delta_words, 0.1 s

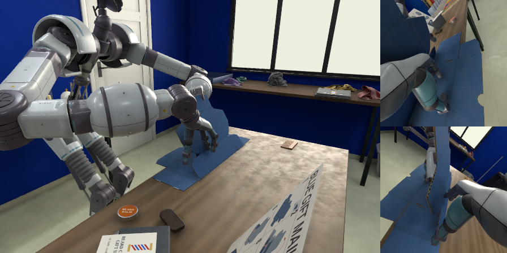R 34 386 813, 2 100 1, 65 -2 76, 119, tips 21 -14 152, 31 129 154, 6 130 154. L 40 453 956, 15 99 -5, 0 6 100, 33, tips 20 -22 137, 23 -95 141, 9 -55 93. Base. Camera 461, 0 33 94, 100 -1 0

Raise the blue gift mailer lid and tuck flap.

R left 4 down 9 away 4 ccw 1 close 1t500501500i502504499m500501500 L down 12 away 1 tipaway 2 open 4t502501501i500494503m500500500 B500500500
